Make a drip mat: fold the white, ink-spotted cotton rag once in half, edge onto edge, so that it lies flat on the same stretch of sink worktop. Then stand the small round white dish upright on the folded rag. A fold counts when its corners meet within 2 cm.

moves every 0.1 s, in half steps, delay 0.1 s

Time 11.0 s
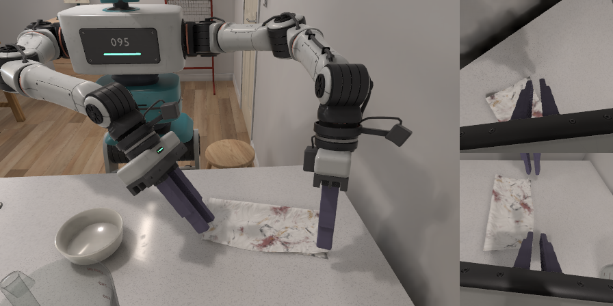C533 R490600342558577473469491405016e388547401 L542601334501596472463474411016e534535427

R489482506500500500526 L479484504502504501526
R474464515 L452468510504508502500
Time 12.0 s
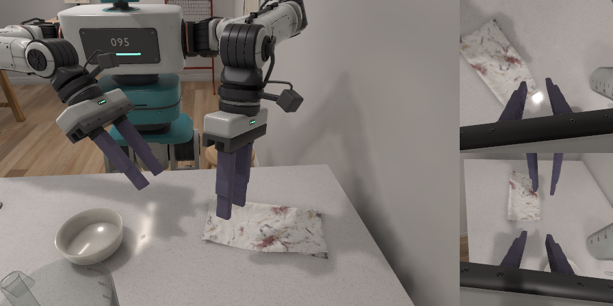C533 R461584357559576472468490406042e353534399 L498590342493597476450476417042e531524428

R424484542 L387494522503508503500e467486482
R425488540 L387498522503508503500e461488479
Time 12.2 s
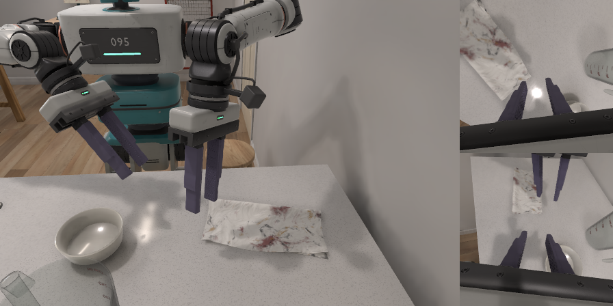C533 R453582362559576472468490406042e343532401 L485589345492597477447476419042e528522426

R427490541 L385500521502510505500e458490476
R429492540 L387502520502512505500e454494474
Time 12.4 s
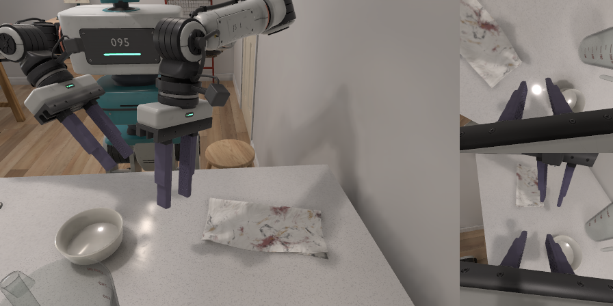C533 R447581366559576472468490406042e335531404 L475589346490597478445476420042e523521424

R440496534 L400508521503510503500e455498477
R452502527 L412512517501510503500e459502479
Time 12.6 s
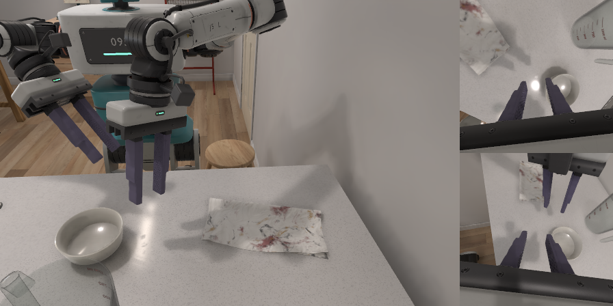C533 R437580371559576472468490406042e327531408 L460589349488597480441476423042e518520421

R471506518 L434514512501510503500e469502485
R485510509 L456516506501508503500
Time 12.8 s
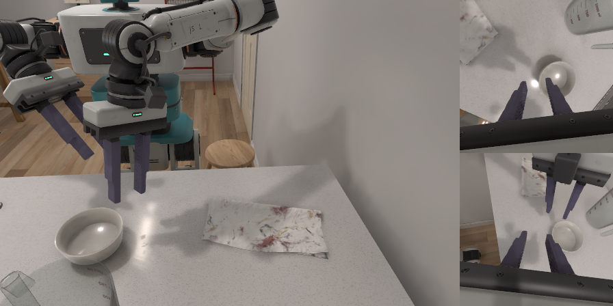C533 R432580374558576472468490406042e321532411 L451590351486597481439476425042e513520419

L480512502
R500504500
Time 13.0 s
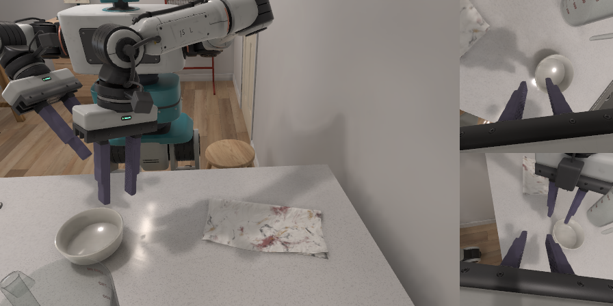C533 R431581375558576473469490406042e319532412 L447592352485597481437476426042e510520417

L500500500
R500500500
L500504500
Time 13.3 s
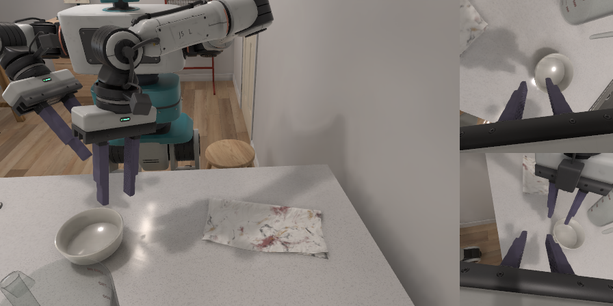C533 R431581375558577473469490406042e319532412 L447592352485597481437476426042e510521417

L496526498
L495548496500500500496
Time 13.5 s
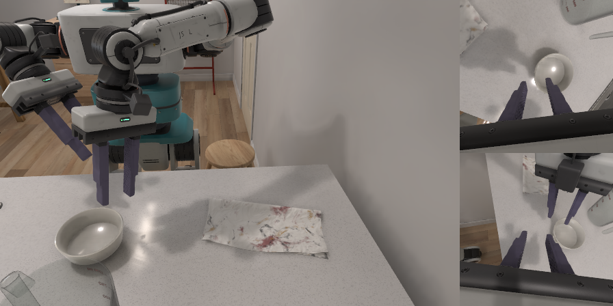C533 R431581374558577473469490406042e319532412 L446593352485597481437476426042e510521417

L494552493
L492546492500500500484
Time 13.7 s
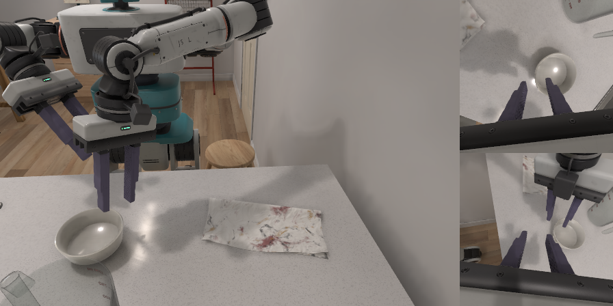C533 R431581375558577473469490406042e319532412 L446596352485597481437476426042e510523416

L494536493
L495524496
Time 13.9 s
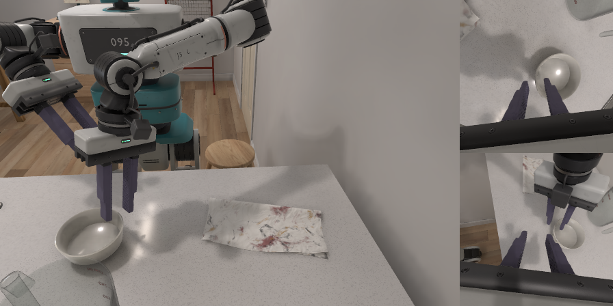C533 R431581374558577473469490406042e319532412 L445603350485597482437476426026e509526414

L499512497
hold
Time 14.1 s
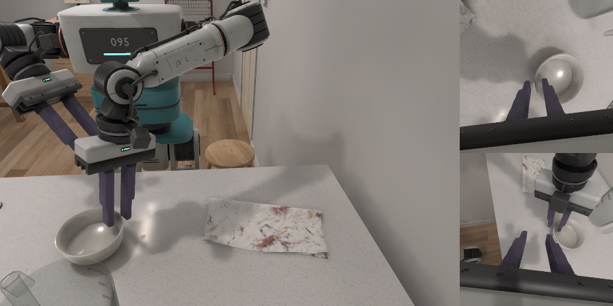C533 R431581374558577473469490406042e319532412 L445606350485597482437476426026e508528414

hold
L500498500499500502474
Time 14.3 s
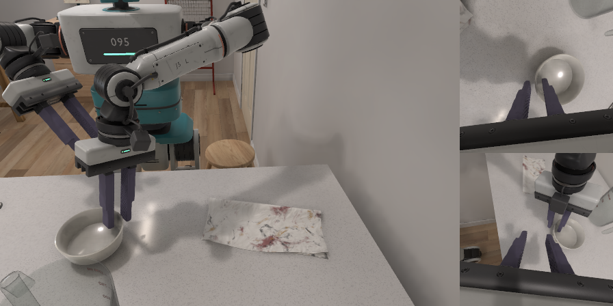C533 R431581374558577473469490406042e319532412 L445606350485597482437476426026e508528414

hold
L500500500500500500500
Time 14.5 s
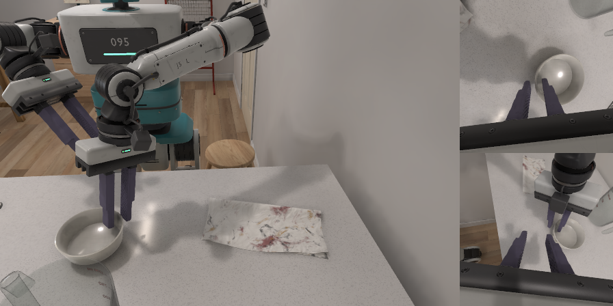C533 R431581374558577473469490406042e319532412 L445606350484597481437475426026e509528414

hold
hold
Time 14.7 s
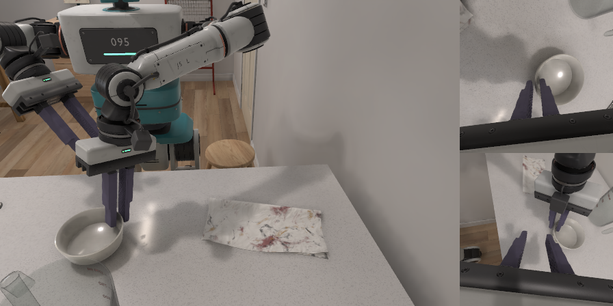C533 R431581374558577473469490406042e319532412 L445606350484597481437475426007e509528414

hold
L500498500
L500490500
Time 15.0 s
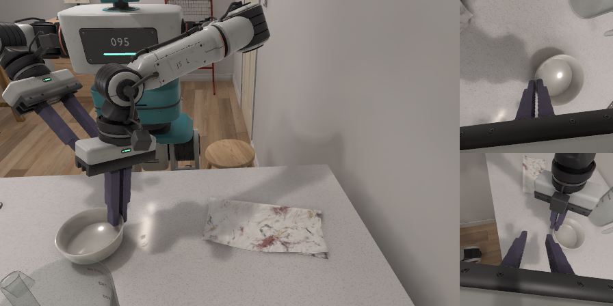C533 R431581374558577473469490406042e319532412 L445606350484597481437476426006e509528414

L500480500
L498466499e498480506
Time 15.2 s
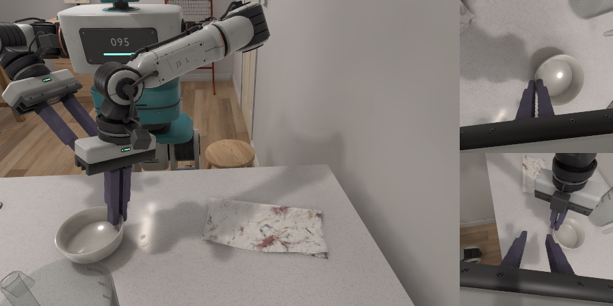C533 R431581374558577473469490406042e319532412 L445605350484597482437476426006e508528414

L500458500e497474507
L500472500e498486504
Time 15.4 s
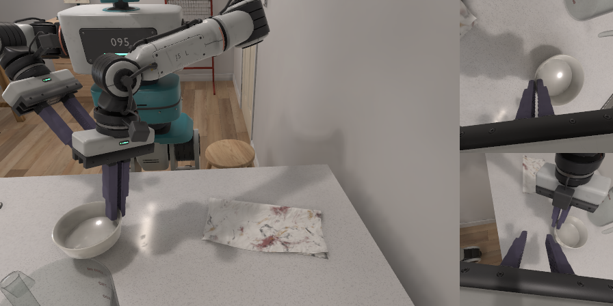C533 R431581374558577473469490406042e319532412 L445601350484597481437476426006e508526414

hold
L500500500
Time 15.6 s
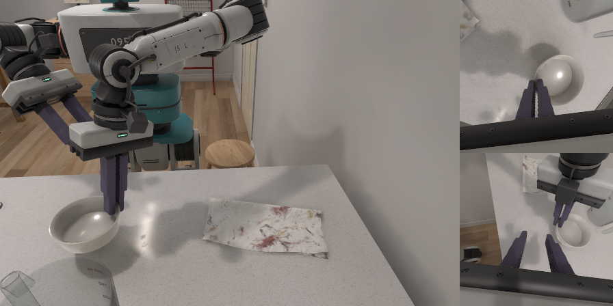C533 R431581374558577473469490406042e319532412 L445599350485597481437476426006e508524415

hold
L504498502
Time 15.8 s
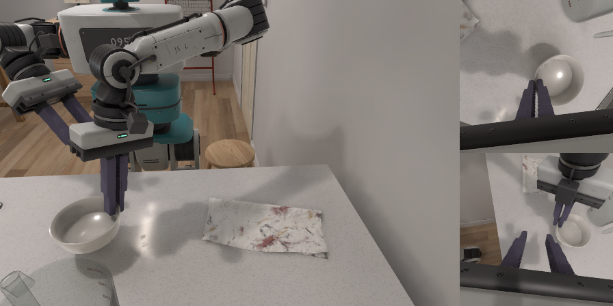C533 R431581374558577473469490406042e319532412 L445599350485597482437476426006e508524415

L524494504
L549490508
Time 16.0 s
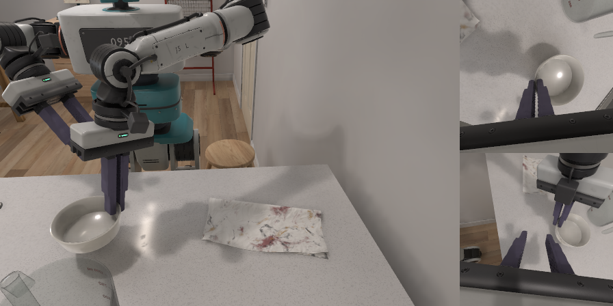C533 R431581374558577473469490406042e319532412 L446599350485597481437476426006e508524415

L573486511
L588486513e563494535
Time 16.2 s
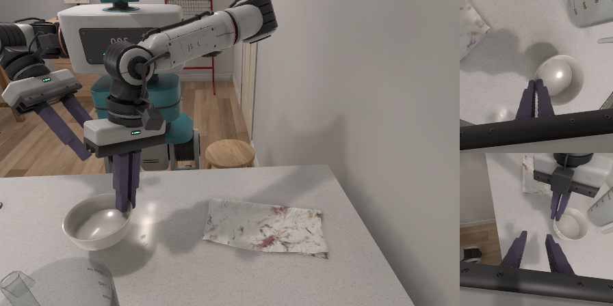C533 R431581374558577473469490406042e319532412 L452598351484597481437476426006e513524417

L594488513e564496540
L595492516e565504542
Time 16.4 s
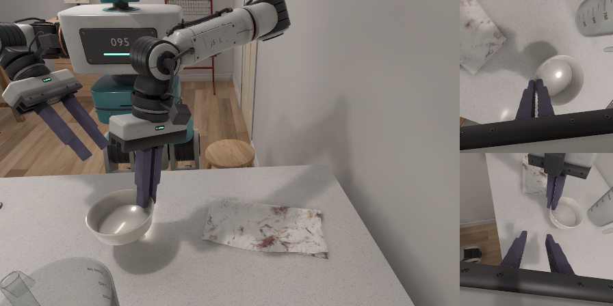C533 R431581374558577473469490406042e319532412 L462596352484597481437475426006e520523421

L595496516e558504542
L596496514
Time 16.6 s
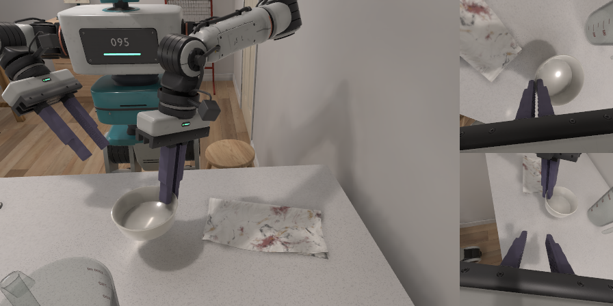C533 R431581374558577473469490406042e319532412 L473595354484597481437475426006e527524426

L594498513
L594500513
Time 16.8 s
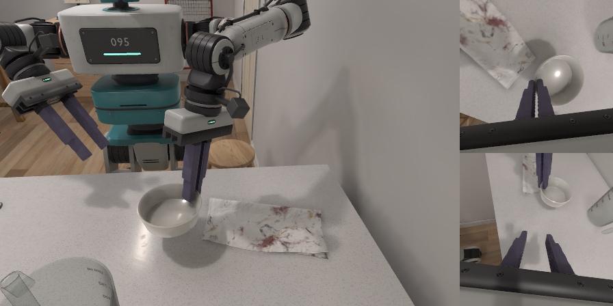C533 R431581374558577473469490406042e319532412 L484595356484597481437475426006e534524430

L596504514
L596506514e537510541
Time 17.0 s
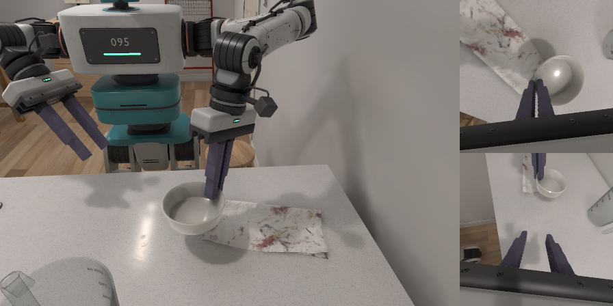C533 R431581374558577473469490406042e319532412 L494595357484597481437475426006e539526435

L593508515
L592510513
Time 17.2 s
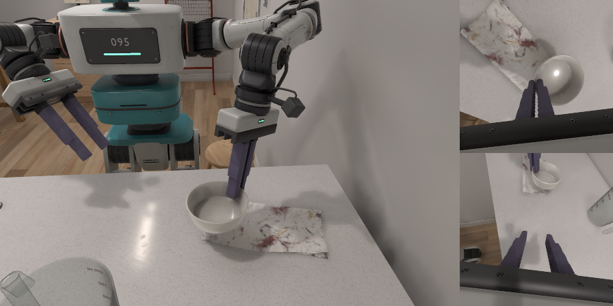C533 R431581374558577473469490406042e319532412 L505596359484597481437476426006e543528440

L586516512
L573518511
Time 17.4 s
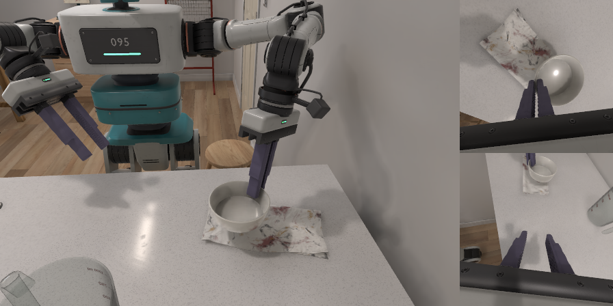C533 R431581374558577473469490406042e319532412 L515598361484597481437476426006e547530444

L557524509
L539526505
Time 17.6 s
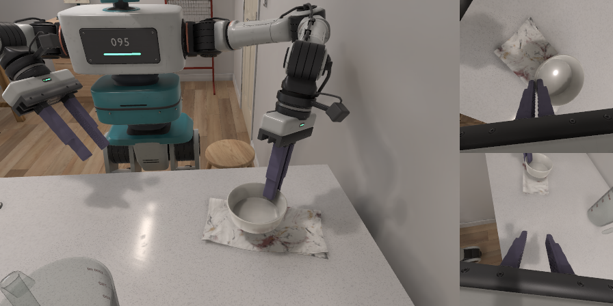C533 R431581374558577473469490406042e319532412 L523600362484597481437476426006e549532447

L520524504
L506520500
